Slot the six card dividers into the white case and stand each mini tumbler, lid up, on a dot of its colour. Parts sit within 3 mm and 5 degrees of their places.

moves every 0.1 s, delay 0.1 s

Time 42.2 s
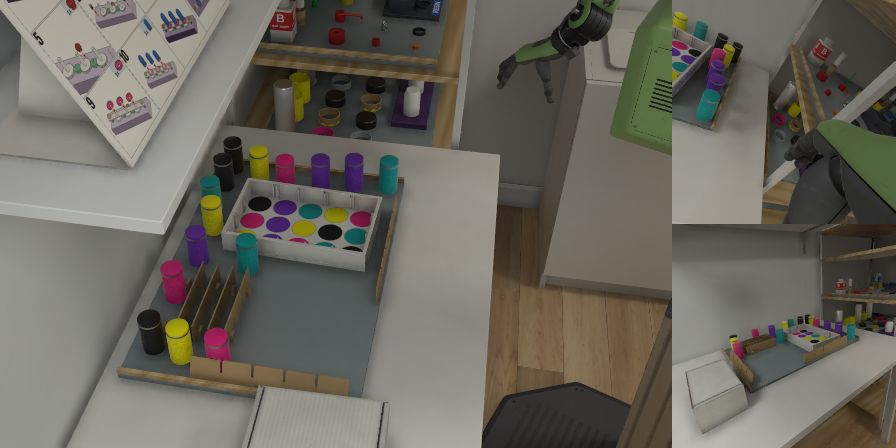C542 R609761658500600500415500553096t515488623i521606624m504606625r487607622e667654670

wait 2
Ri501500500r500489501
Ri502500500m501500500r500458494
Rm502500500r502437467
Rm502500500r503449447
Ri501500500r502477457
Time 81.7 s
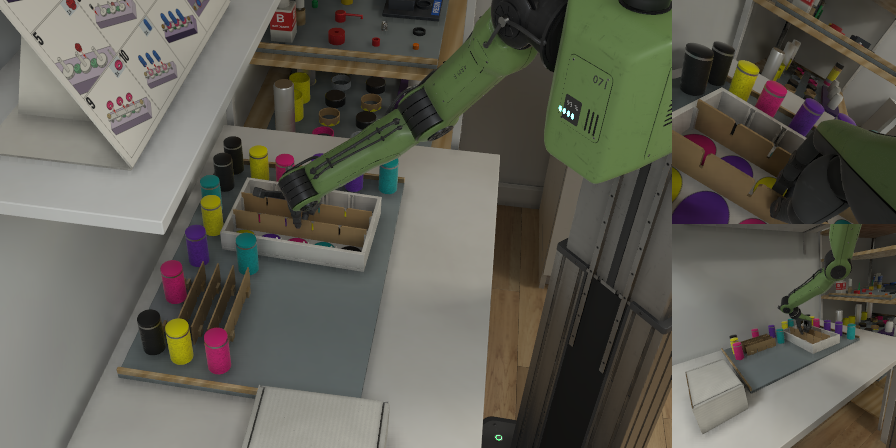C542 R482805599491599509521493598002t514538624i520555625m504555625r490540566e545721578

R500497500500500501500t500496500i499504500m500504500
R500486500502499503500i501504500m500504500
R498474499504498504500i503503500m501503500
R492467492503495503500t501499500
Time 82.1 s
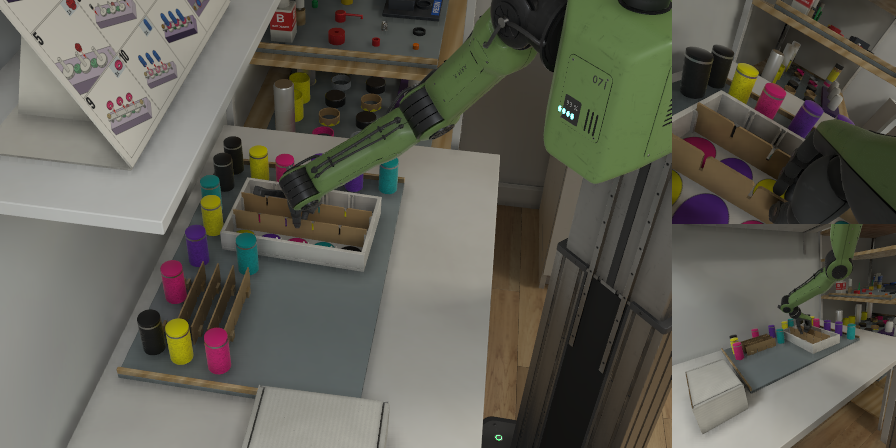C542 R482801599488599511520492598010t514534624i520559625m504559625r490540566e547720582

R485468484501490502500t501499500i502501500m501501500
R477478474497483498500m501501500
R470490467495477494500i501501500
R467499463493475493500
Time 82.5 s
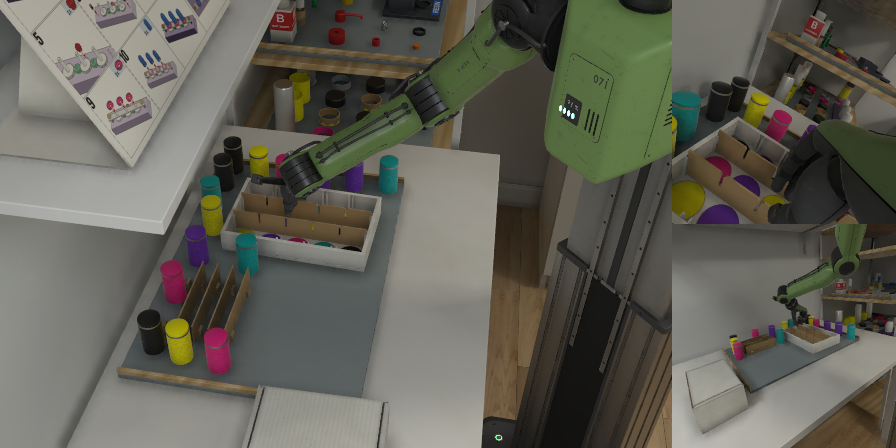C542 R475790592486599507502493600012t515533624i523560625m506560625r490540566e546718583

R466503462493474493500
R467504462494473493500
R467503462495473494500
R467502461496473496500
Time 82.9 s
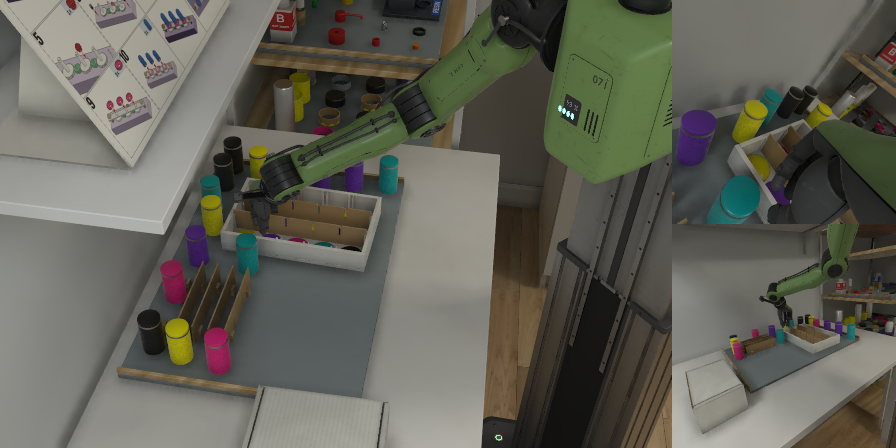C542 R461791575497600495464503593013t515533624i524561625m506561625r490540566e539720574

R467499461497472497500
R468496461499472498500
R468494461500472499500
R469492461501472501500
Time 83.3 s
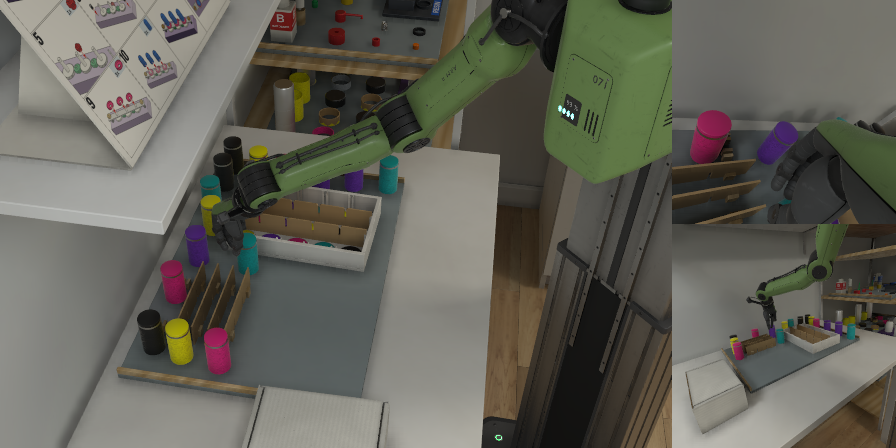C542 R449791561504600492435508575013t515533624i524561625m506561625r490540566e533720566

R469489461502472502500
R470487462503473503500
R470486463504474504500
R475487468504477504500
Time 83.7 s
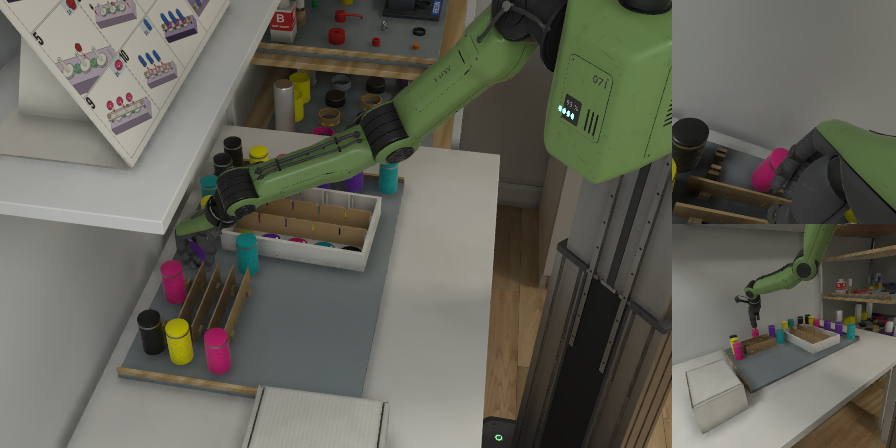C542 R434786543504600497408504539013t515533624i524561625m506561625r490540566e523717553

R481488474504482504500
R490493486502490503500
hold
R500499500
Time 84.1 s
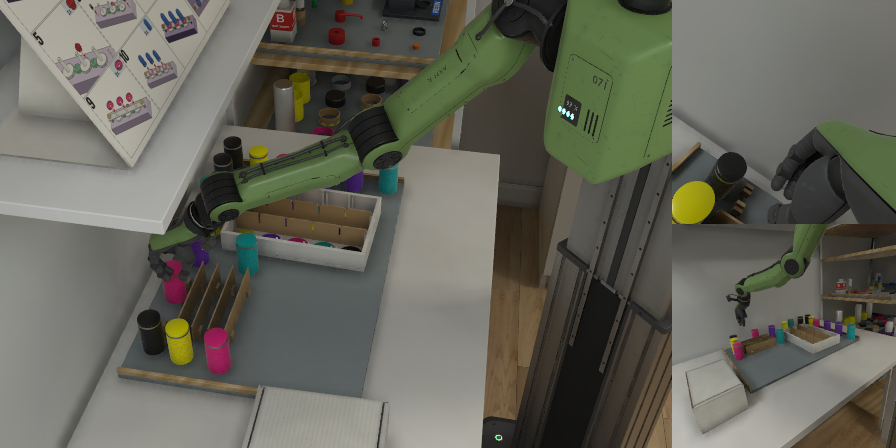C542 R427782534499600502402499518013t515533624i524561625m506561625r490540566e520715549

hold
R500501500
R500505500e500504500
R500512500e500513500
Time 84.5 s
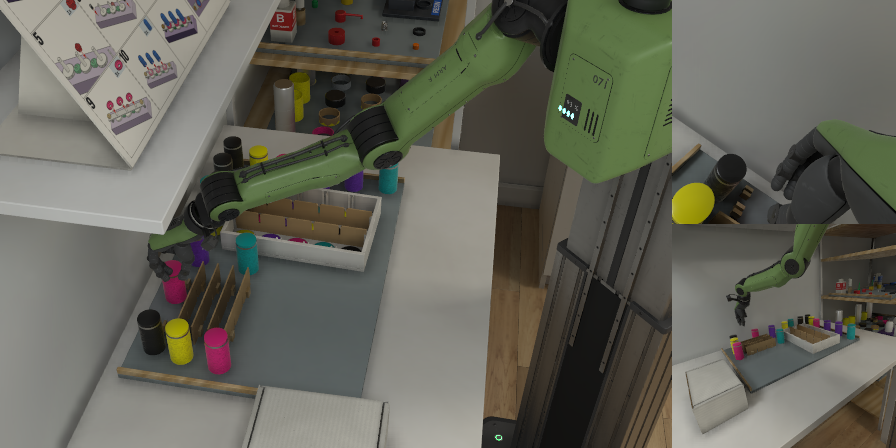C542 R427782535499600502402499519013t515533624i524561625m506561625r490540566e520715549

R500521500e499519499
R500527500e499521498
R500526499e499521498
R500523499e499521499
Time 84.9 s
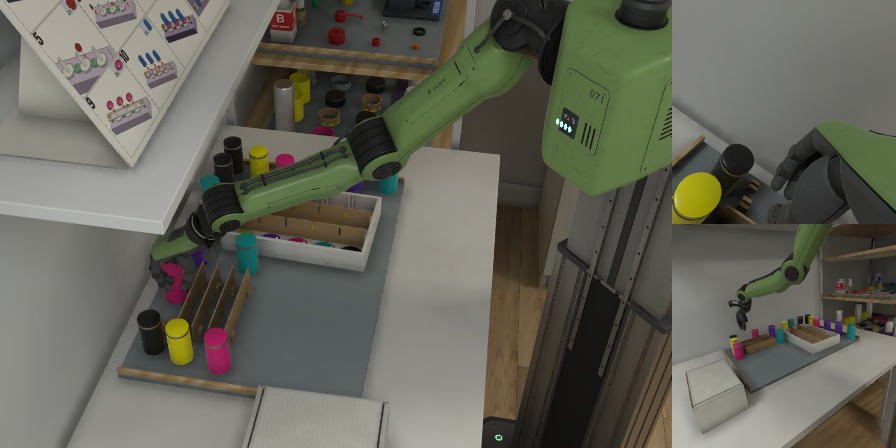C542 R427790535499600502402499519013t515533624i524561625m506561625r490540566e520721548

R500521499e500521500
R500518500e500522501
R500513500e502521503
R500505500
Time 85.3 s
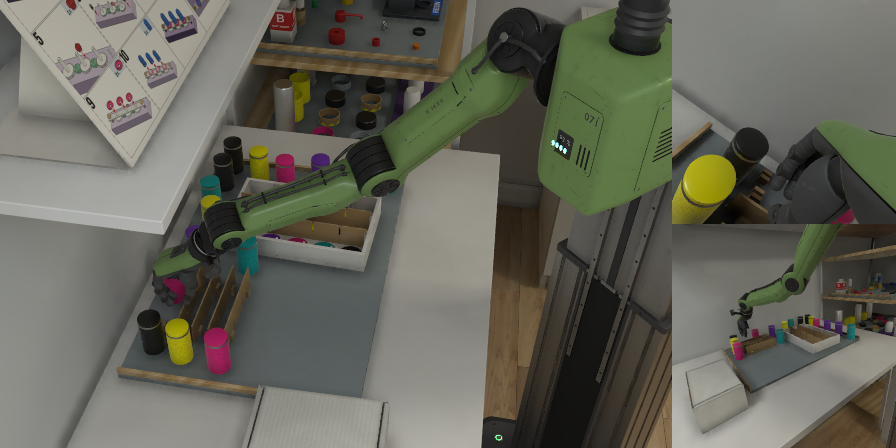C542 R427800534499600502402499519013t515533624i524561625m506561625r490540566e520733548

hold
hold
hold
hold
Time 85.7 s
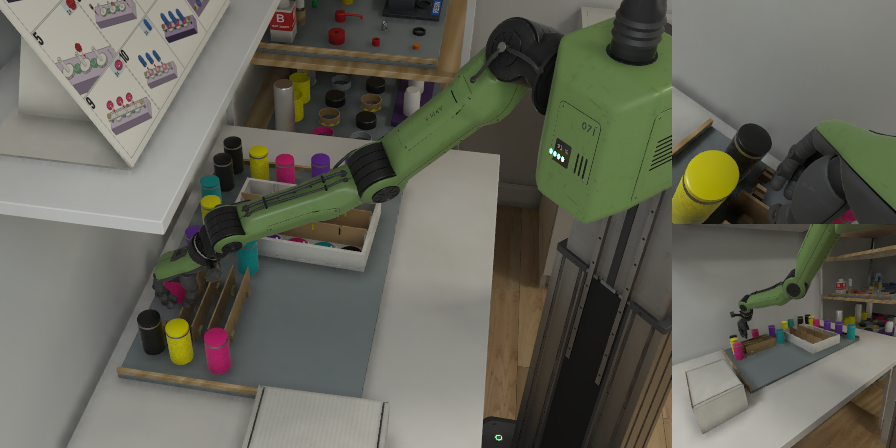C542 R427801534499600502402498519013t515533624i524561625m506561625r490540566e520734549

R501509499499500499500
R501517499
R501519499498500499500
R500515499
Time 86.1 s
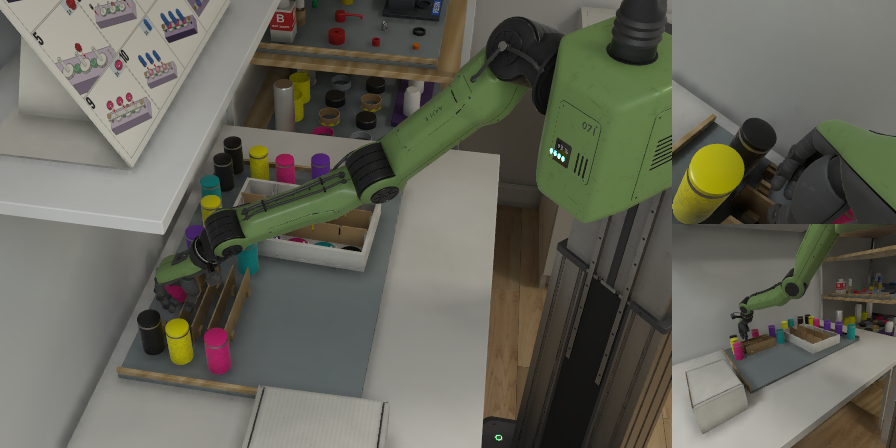C542 R427805534500600501402500519013t515533624i524561625m506561625r490540566e519732546

R500509500
hold
hold
hold
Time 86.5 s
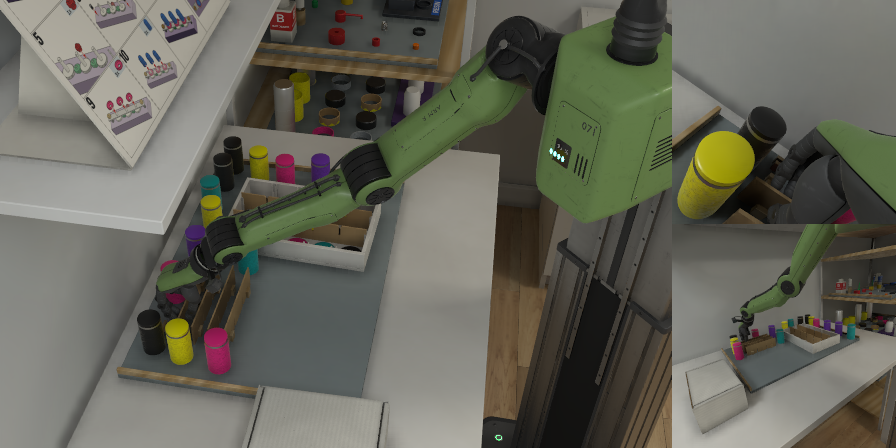C542 R427809534500600500402500519013t515533624i524561625m506561625r490540566e518732545

Rt500505500i498497500m499497500
hold
Rt500506500m499497500
Rt501505499i499497500m499497500
Ri499497499m499497500
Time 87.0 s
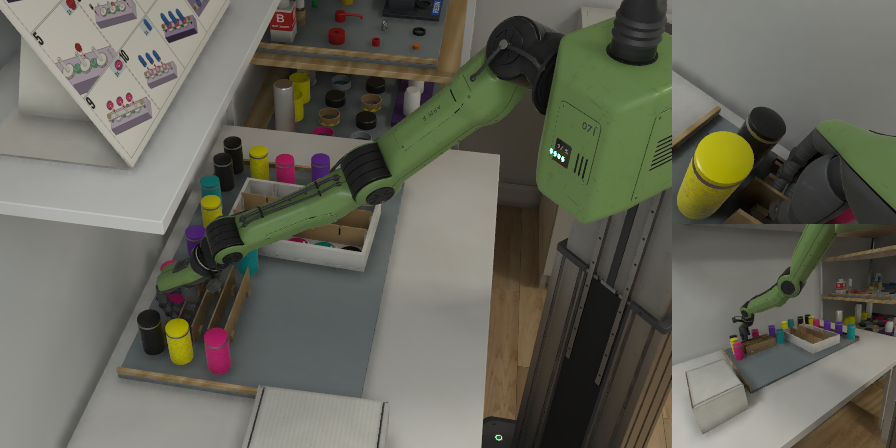C542 R427809534500600500402500519005t515538624i522558625m505558625r490540566e518732545

Ri499496499m499497500
Rt500502500i500496499m499497500
Rt500503500m499497500
Rt500505499m500497500
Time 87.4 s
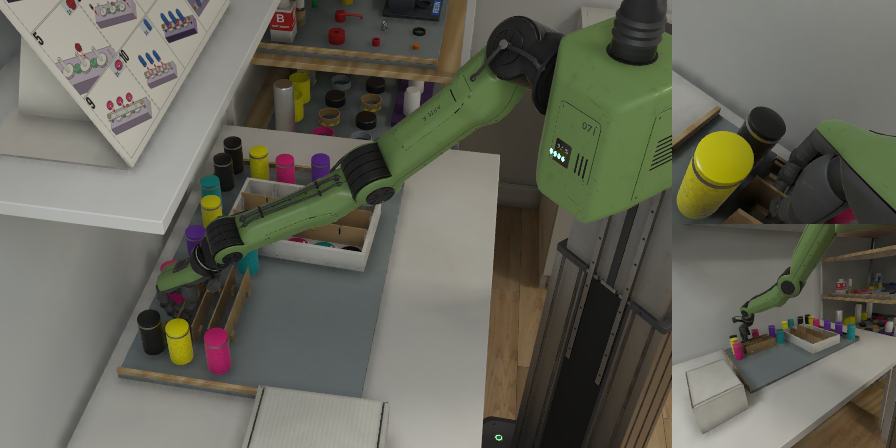C542 R427809534500600500402500519001t516539624i521555625m504555625r490540566e518732545

Rt500507498i500497499
Rt500508497m501497499
Rm501497498
R500499499
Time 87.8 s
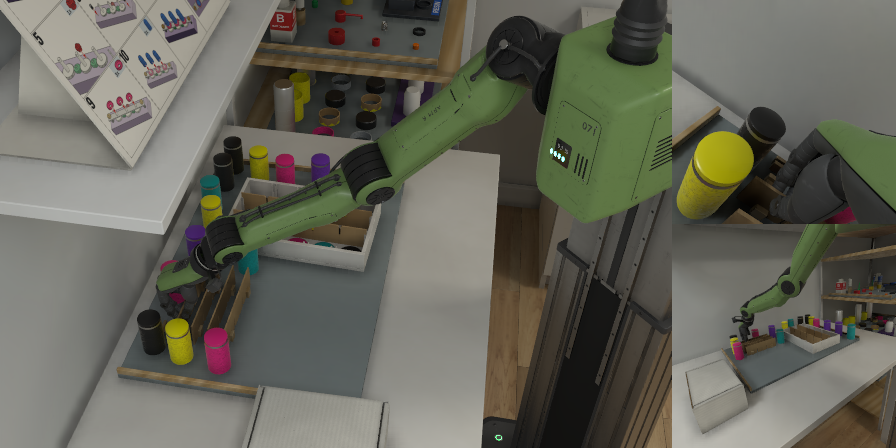C542 R427808534500600500402500519000t515540624i521555625m504555626r490540566e518732545

R500491499
R501482500501500501500
R501473503503500501500
R502469508503501501500
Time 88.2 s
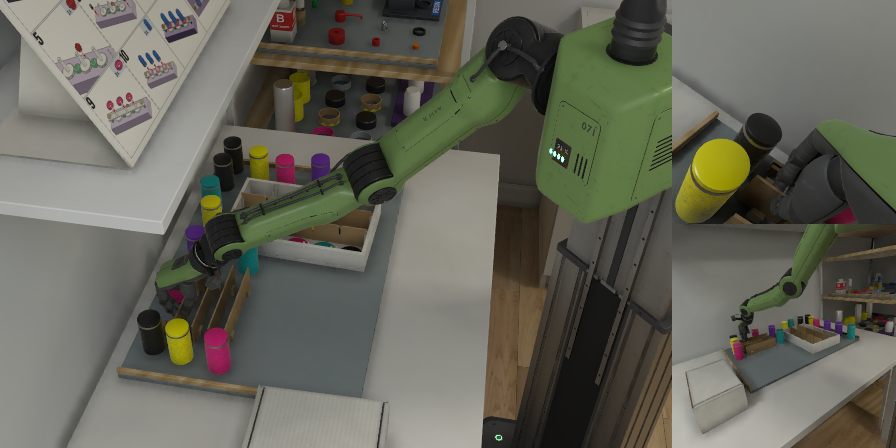C542 R427804534499600501402499519000t515541624i521555625m504555626r490540566e521734549

R506472522504504502500
R512480537504506503500
R517487546505506505500
R520490549505506505500
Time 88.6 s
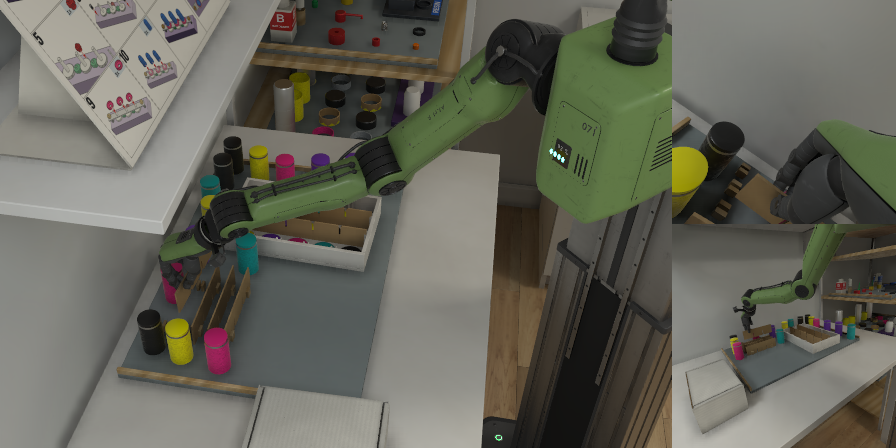C542 R430794543497600507403495524000t516541624i522555625m504555626r490540566e525736558

R523492550505506505500
R525491548505505506500
R529489545505503506500
R533486540504501505500
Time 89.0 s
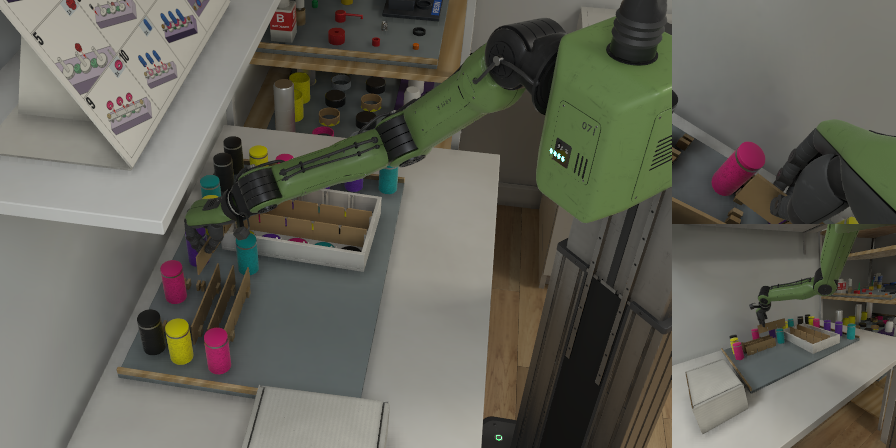C542 R440789566488598515406484531000t516541624i522555625m504555626r490540566e538732585

R538486530504498504500
R542486519502495503500
R547489506501493500500
R550493496499492497500
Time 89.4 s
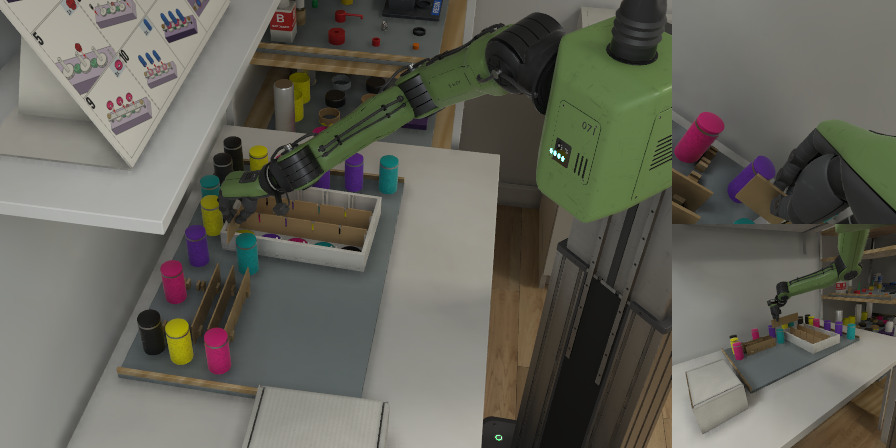C542 R454783578482597519406477527000t516541624i522555625m504555626r490540566e545720602

R553497489498492495500
R553501485496492493500
R552507484495492491500
R549511485493492489500
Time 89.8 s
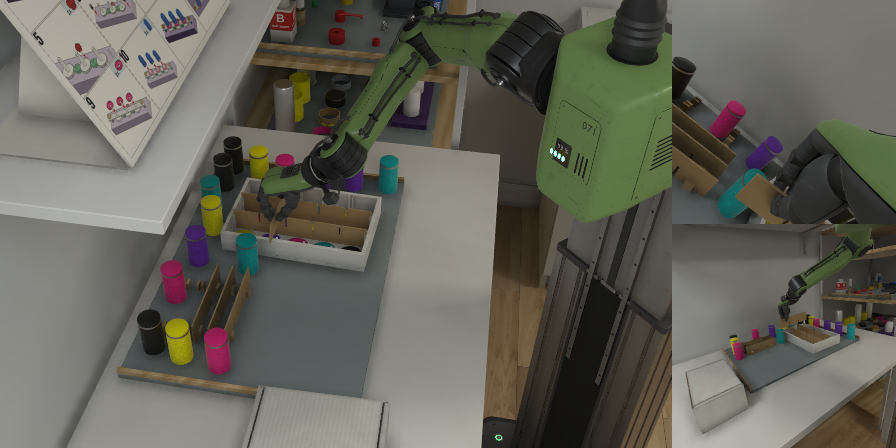C542 R478781573487598512402486515000t516541624i522555625m504555626r490540566e546697615

R537514490492493490500
R523515496492494492500
R511510500494497495500
hold
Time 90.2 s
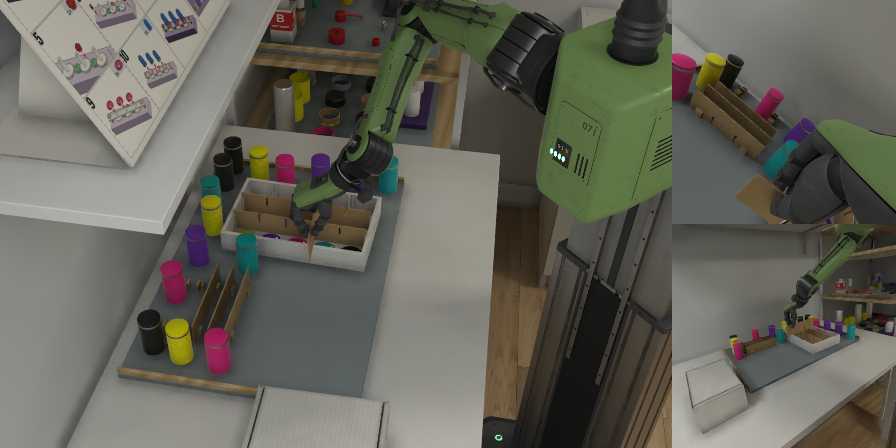C542 R491786568498600502400498507000t516541624i522555625m504555626r490540566e545692617

hold
hold
hold
R500495500e500495500
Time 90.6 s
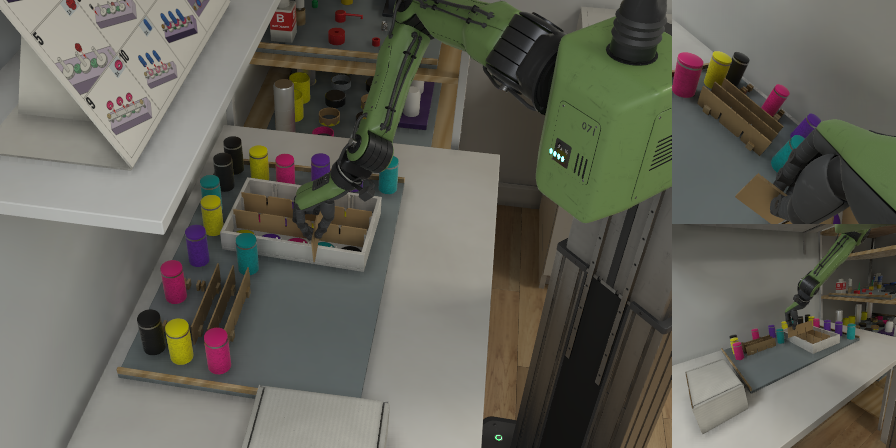C542 R492787568500600500400500506000t516541624i522555625m504555626r490540566e543690617

R500487500e500487500
R500478500e496476499
R501474500e492469498
R501473500e491469498
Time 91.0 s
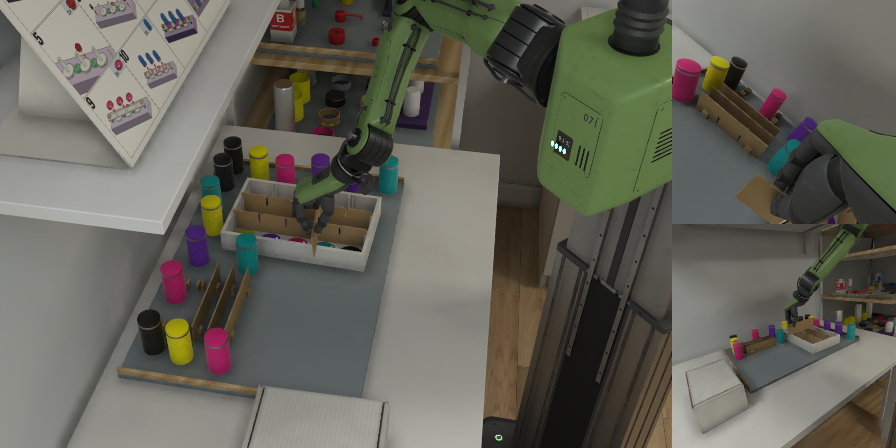C542 R492780568500600500400500506000t516541624i522555625m504555626r490540566e541681616

R500477500e500477500
R500484501e512491502
Re511499502
R501498500
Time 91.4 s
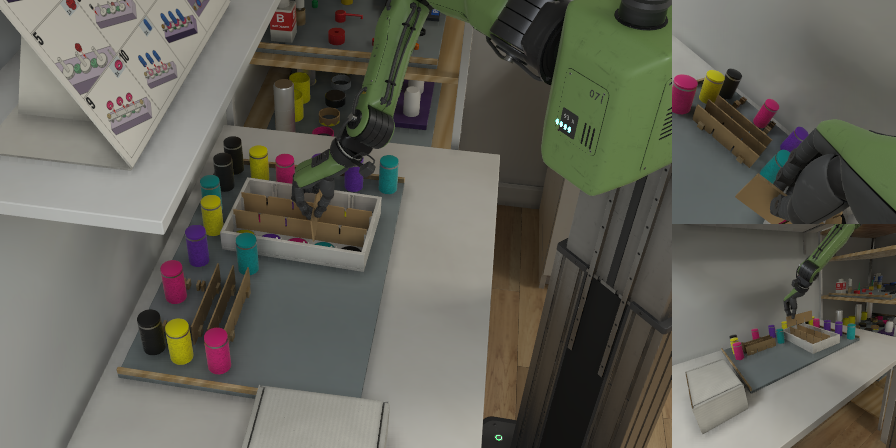C542 R492772568500600500400500506000t516541624i522555625m504555626r490540566e542675617

hold
hold
hold
B500500499
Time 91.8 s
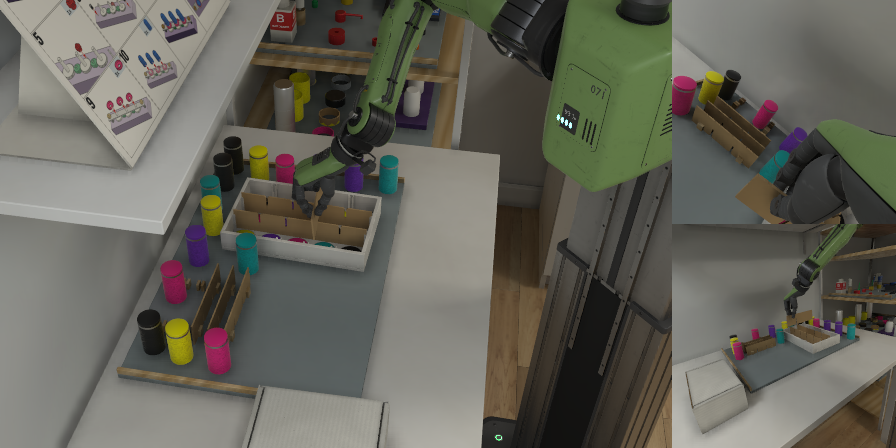C542 R492772568500600500400500506000t516541624i522555625m504555626r490540566e543675617

B500500489
B500500471
R500500501 B500500454
B500500446
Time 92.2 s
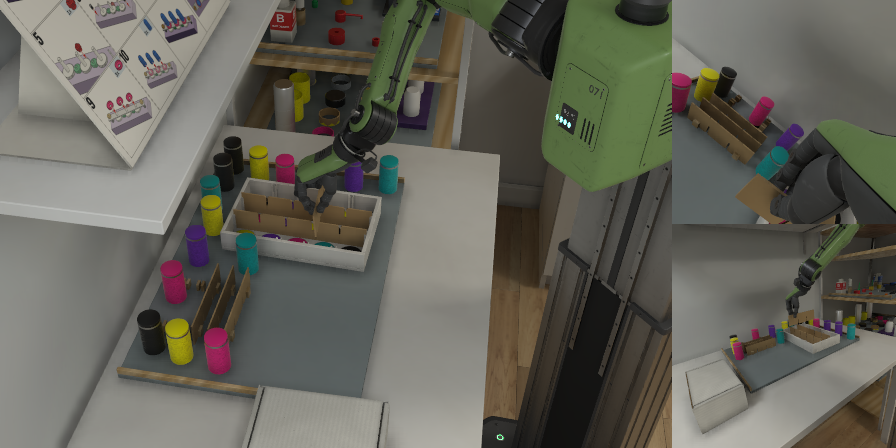C542 R495772574500600500401500511000t516541624i522555625m504555626r490540566e550675622

B500500450
B500500465
B500500486
hold
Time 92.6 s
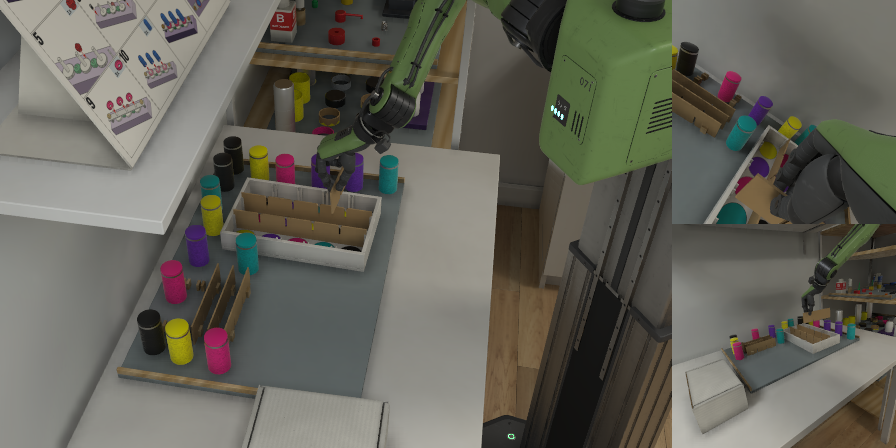C542 R503772589500600500403500523000t516541624i522555625m504555626r490540566e562675627

hold
hold
hold
hold
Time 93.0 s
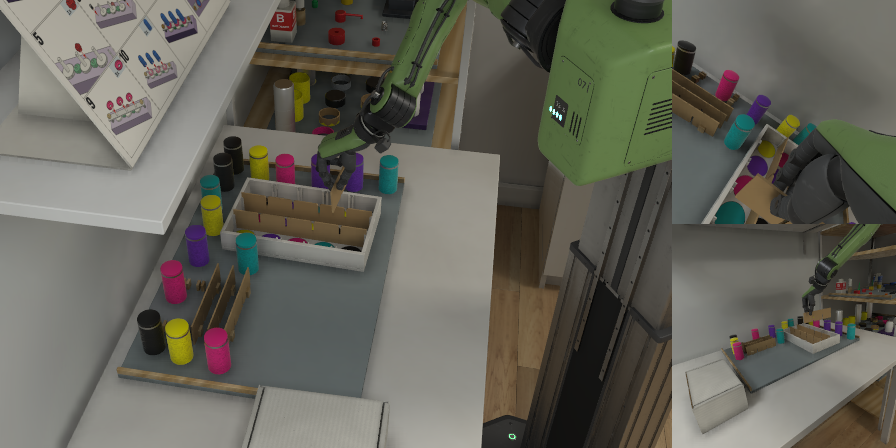C542 R503772589500600500403500523000t516541624i522555625m504555626r490540566e562675628

hold
hold
R499502499501498500500
R498505500501496500500
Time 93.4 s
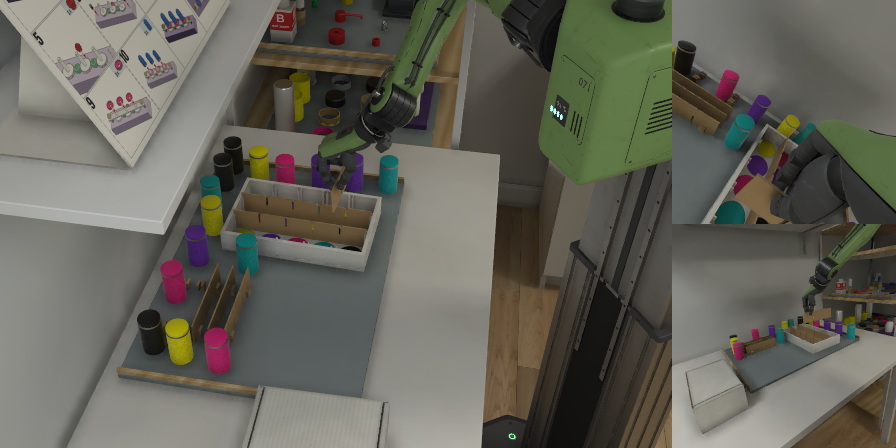C542 R503772589500600500403500523000t516541624i522555625m504555626r490540566e562675628

R498511504501496501500
R498519506500498502500
R499527503
R501531499499499502500
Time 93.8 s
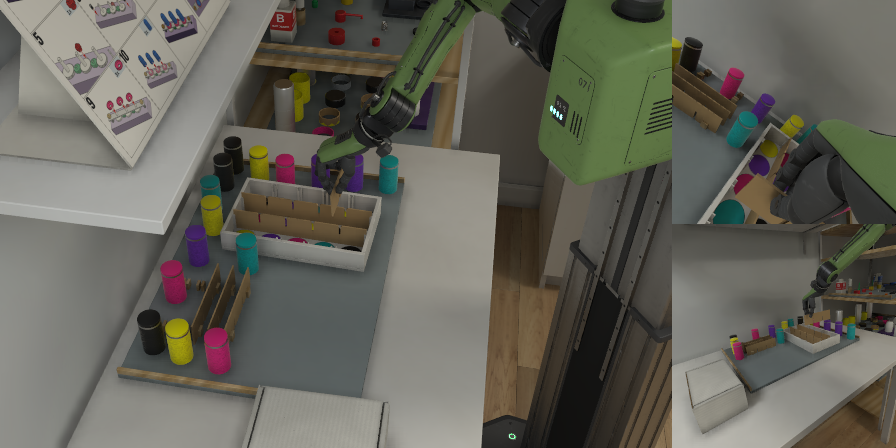C542 R502777590499600501402499519000t516541624i522555625m504555626r490540566e569683627

R502528495499499501500
R501522493
R500512494
R500504497499500500500
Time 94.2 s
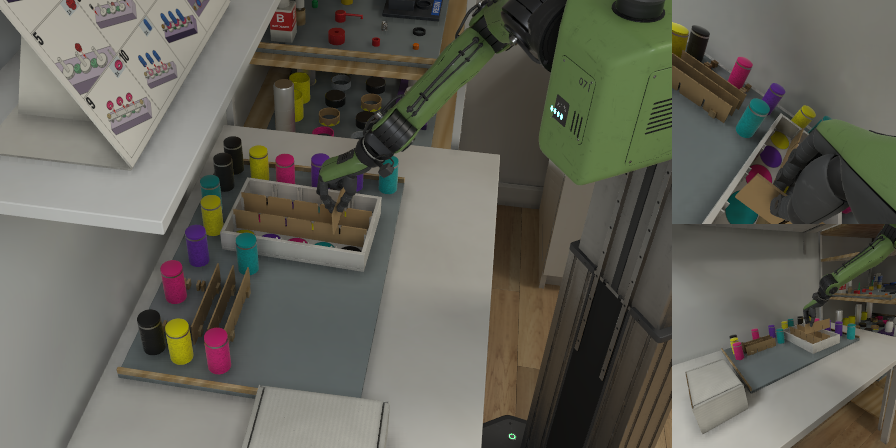C542 R503789589498600500402498518000t516541624i522555625m504555626r490540566e582702618

R500500500
hold
hold
R500502501
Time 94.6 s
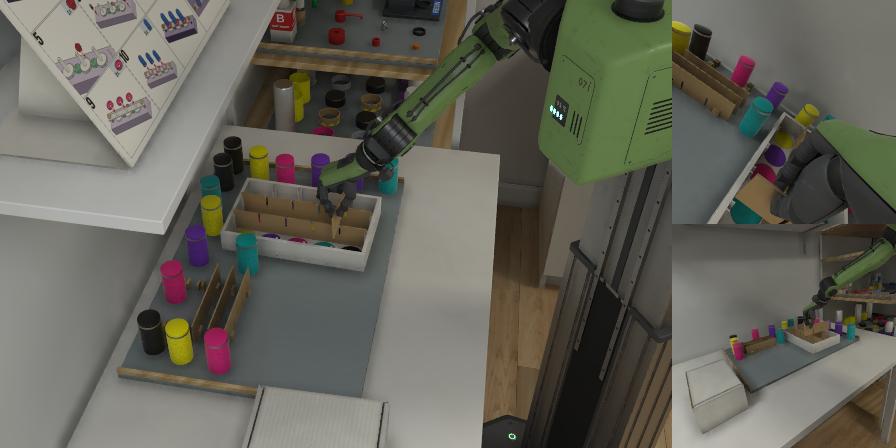C542 R503789588497600499402498518000t516541624i522555625m504555626r490540566e582702618

R499505501
R499507500
R500507500
R500509501
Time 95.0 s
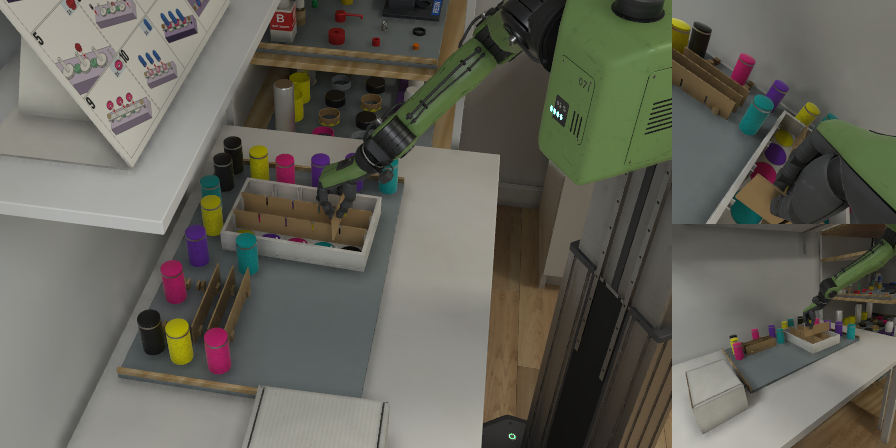C542 R503791589497600499402498518000t516541624i522555625m504555626r490540566e582704617

R500510501
R500507501
R500503501
R500502500501500500500
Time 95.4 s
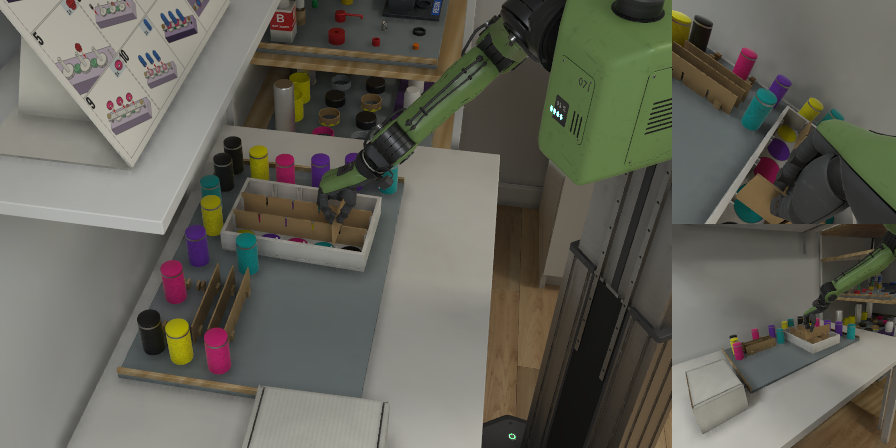C542 R503795589497600499402498518000t516541624i522555625m504555626r490540566e583707614

R500504499503500499500
R500505498503500499500
R500504498502500499500
R499502499
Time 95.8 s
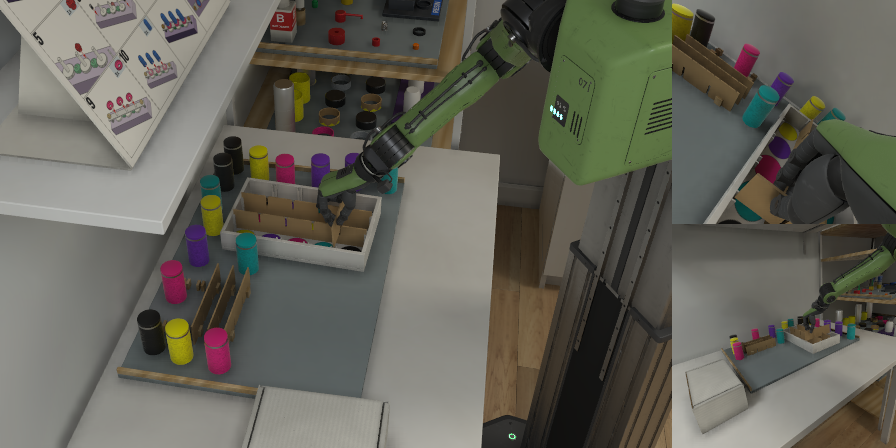C542 R503797589499600502402498518000t516541624i522555625m504555626r490540566e584710612

hold
hold
hold
R501502499501499500500
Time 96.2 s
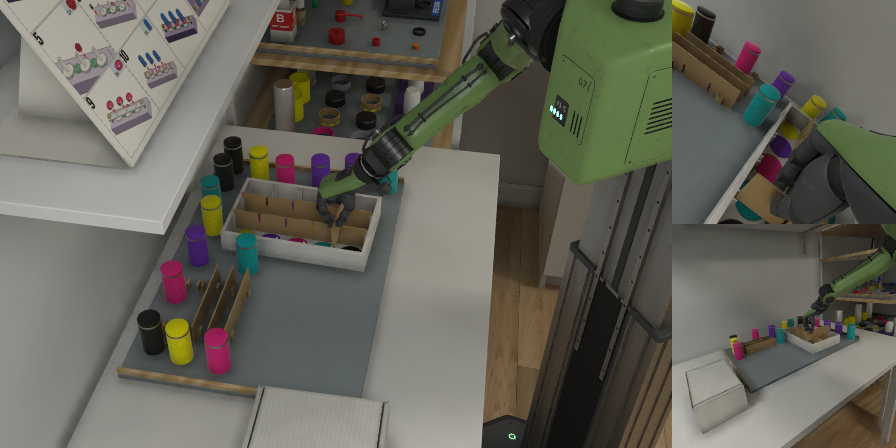C542 R503797589499600502402498518000t516541624i522555625m504555626r490540566e584710612

R501504499
R501508499
R501512499500500499500
R501515499
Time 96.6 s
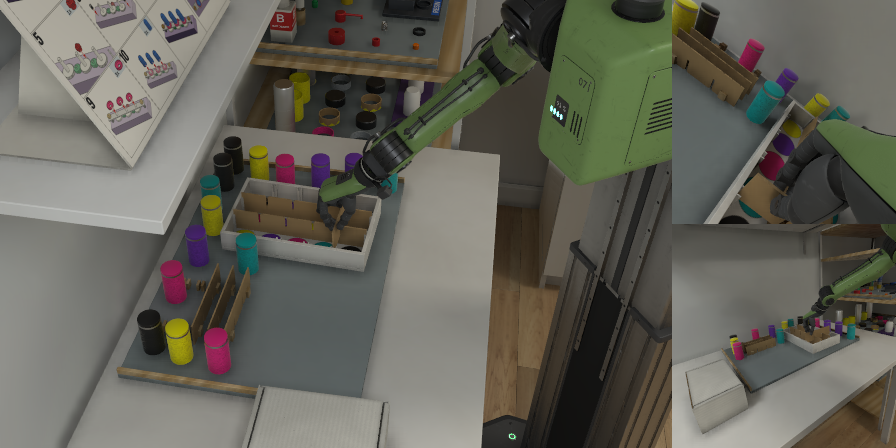C542 R503800589500600503401499517000t516541624i522555625m504555626r490540566e585713609

R501515499
R501512500
R500509500
R500505500
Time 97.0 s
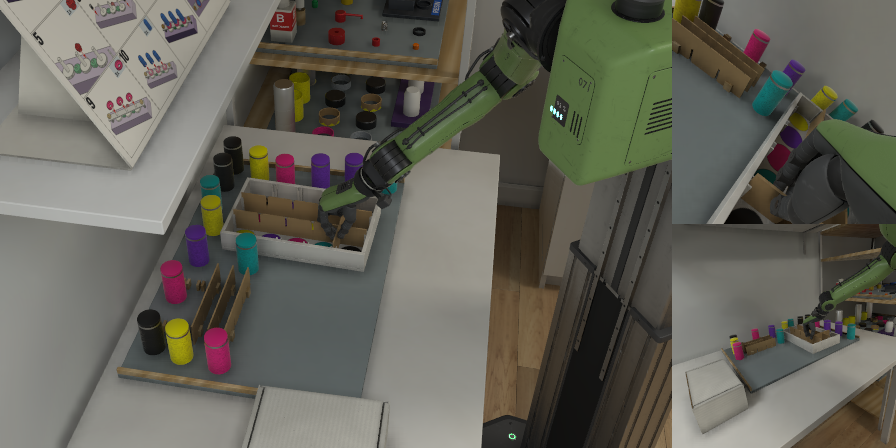C542 R503805588500600503401500517000t516541624i522555625m504555626r490540566e585716606

R500502500500500500500
hold
hold
R500500500t499500500i499497499m499500500
R500499500i500499500m500499500
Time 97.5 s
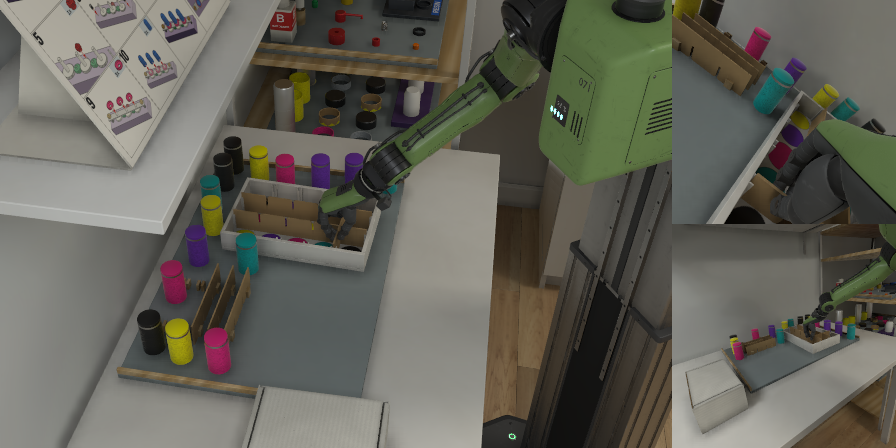C542 R503806588500600503401500517000t515540624i521555625m504555625r490540566e585717605

Rt500499500i500501500m500501500
Rt500499500i500503500m500502500
Rt500498500i500504500m500504500
R500497500t500496500i500504500m500505500
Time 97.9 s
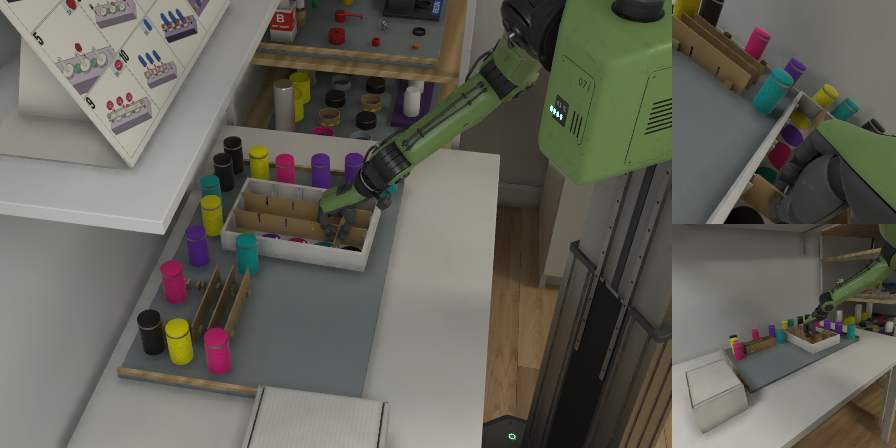C542 R503806589500600503401500517003t515539624i521557625m504556626r490540566e585717605

R500487500501500500500t500496500i501502500m501504500
R498477501t500496500i501501500
R492477505502502501500i502501500m502501500
R483482509503504502500
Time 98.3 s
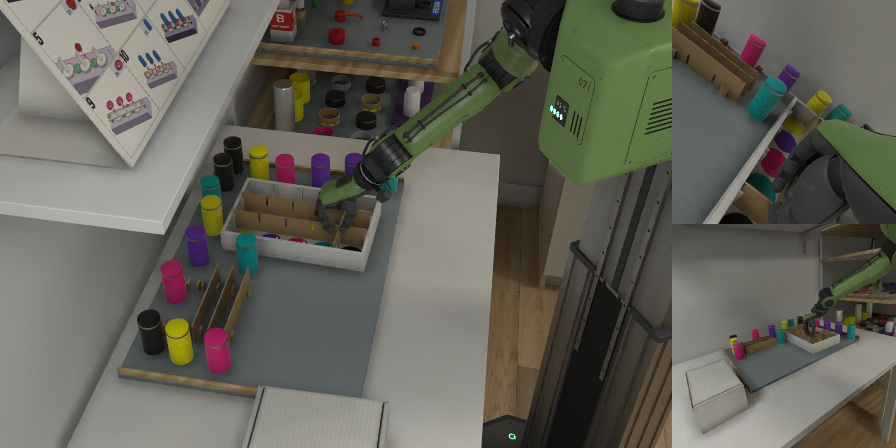C542 R502799589500600504402499518012t515534624i522560625m505561626r490540566e584712610

R469489516505507502500t500499500
R458495523507509502500
R452497525508511502500
R450496526507513501500
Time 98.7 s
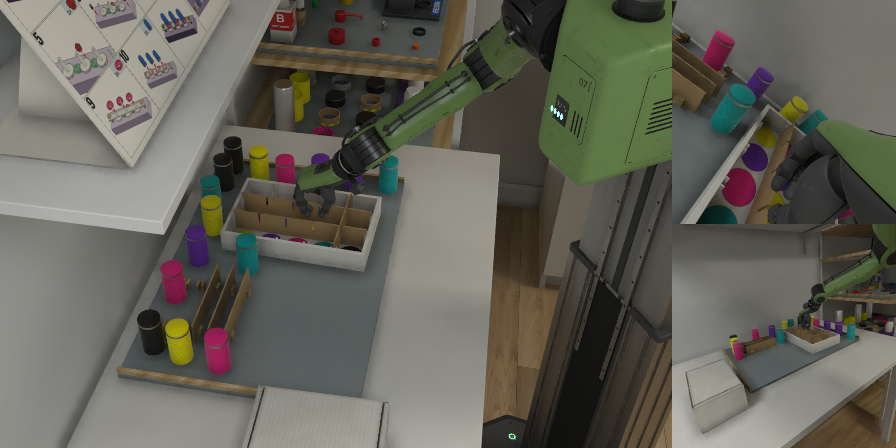C542 R486796598498599513405494530013t515533624i523561625m506561626r490540566e574715606

R449494525506515500500
R450491524505515499500
R456490518503514498500
R466489513502512498500
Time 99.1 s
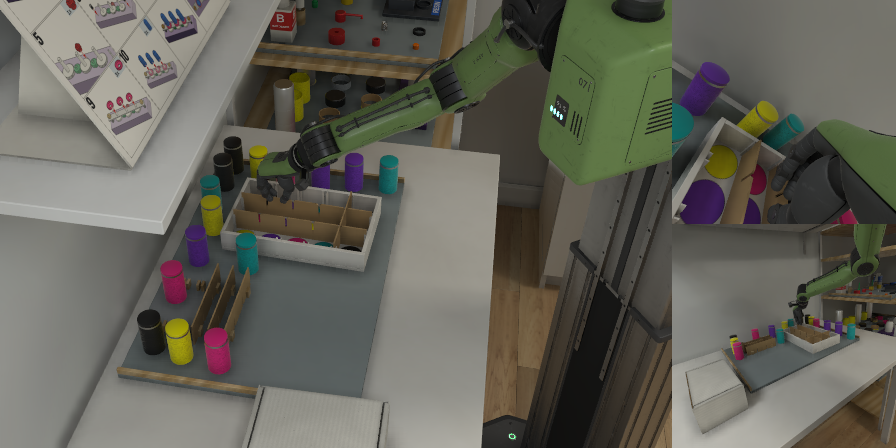C542 R466793608503598520413493549013t515533624i523561625m506561626r490540566e555720595

R482492507501507498500
R495496504
hold
R501498501500500501500
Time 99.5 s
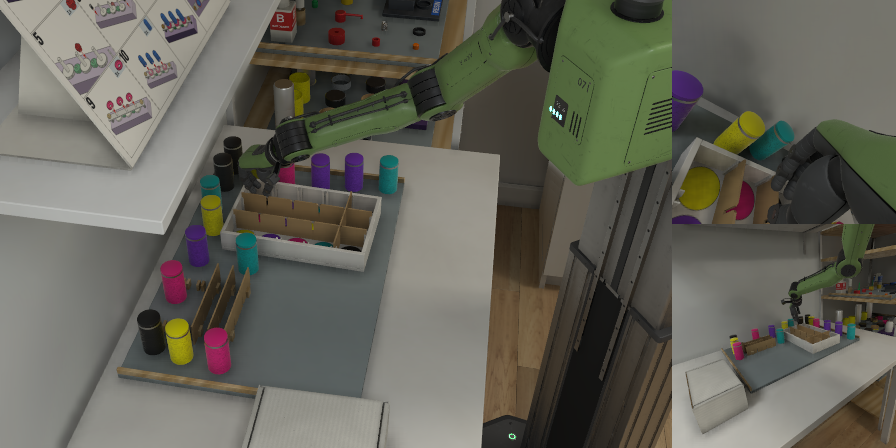C542 R462791610506598520416494554013t515533624i523561625m506561626r490540566e550720592

hold
hold
hold
R500500500
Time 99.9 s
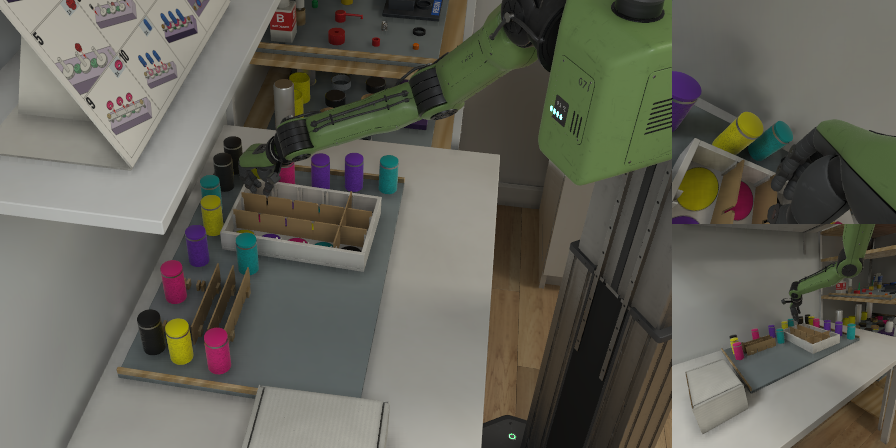C542 R462791610506598520416494554013t515533624i523561625m506561626r490540566e550720593

B500500504
B500500516
B500500534
R499500498 B500500550
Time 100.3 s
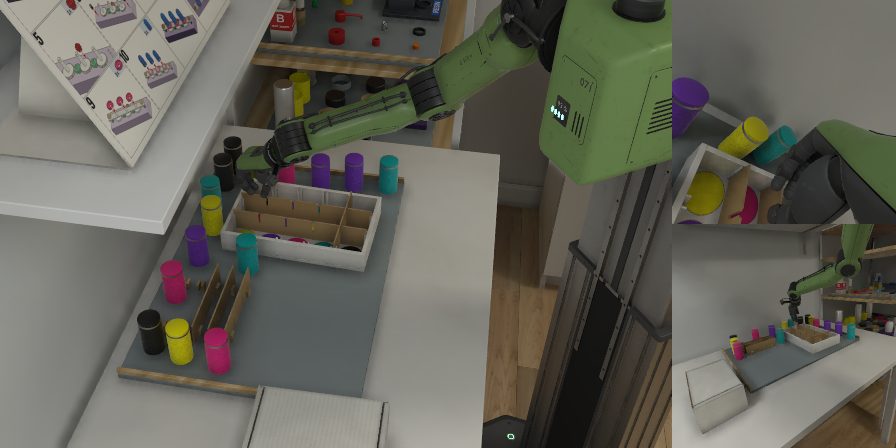C542 R459791606505598520415494552013t515533624i523561625m506561626r490540566e549720591

R499500497 B500500561
R499499497 B500500568
B500500569
B500500565
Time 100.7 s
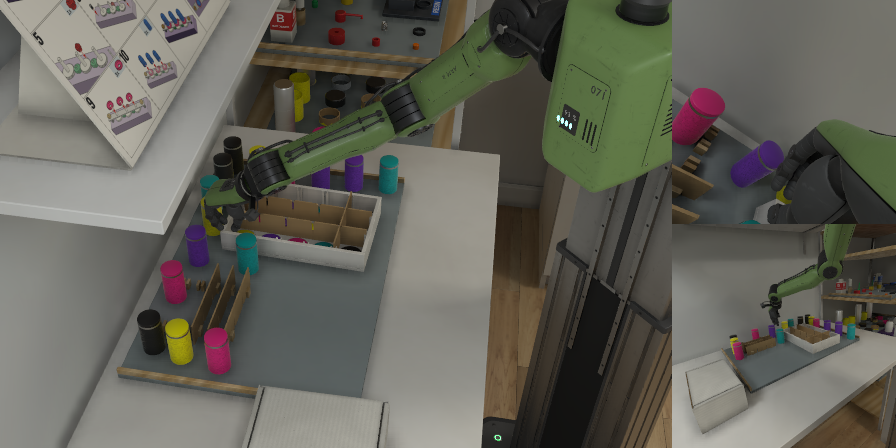C542 R445791575501598520407494535013t515533624i523561625m506561626r490540566e537720579

B500500556
B500500543
R501500501 B500500526
R501500502
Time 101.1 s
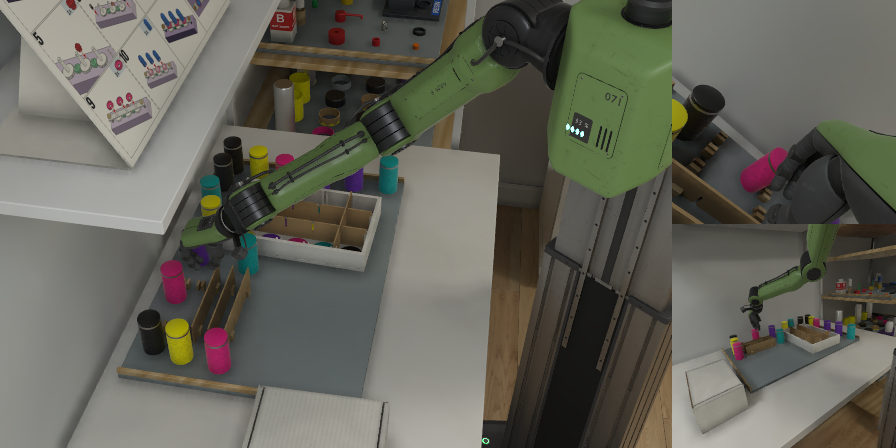C542 R438791548498598521402494520013t515533624i523561625m506561626r490540566e526720564

R501501503
hold
hold
hold
